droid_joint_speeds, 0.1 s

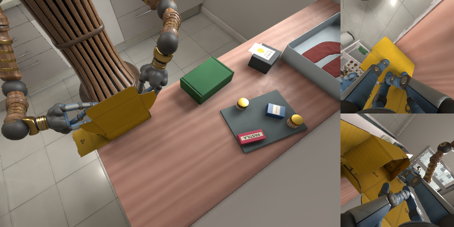R joints 53 34 -56 97 96 -83 -61, 688 -121 904, 10 94 -34, 3 34 94, 0, tips 0 28 160, 33 -1 190, -1 37 190, -33 -11 189. L joints 40 58 -65 90 81 -92 -50, 733 115 872, -3 -52 -85, 0 85 -52, 0, tips 0 -26 161, 32 -11 189, -2 -33 190, -32 -3 190. Torso joints 239. Base. Camera 1217 7 1575, -42 19 -89, 54 84 -8

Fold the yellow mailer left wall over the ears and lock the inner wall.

[-0.32, 0.36, -0.16, 0.23, -0.48, 0.01, 0.71, 1.00, 0.000, 0.000, 0.000, 0.000, 0.032, 0.005, 0.000, 0.000, 0.000, 0.006, 0.023, 0.001, 0.00, 0.00, 0.00, -0.01, 0.00, 0.00, 0.00, 1.00, 0.000, 0.000, 0.000, 0.004, 0.013, 0.001, 0.000, 0.000, 0.000, 0.000, 0.000, 0.000, 0.001, 0.000, 0.000, 0.00]
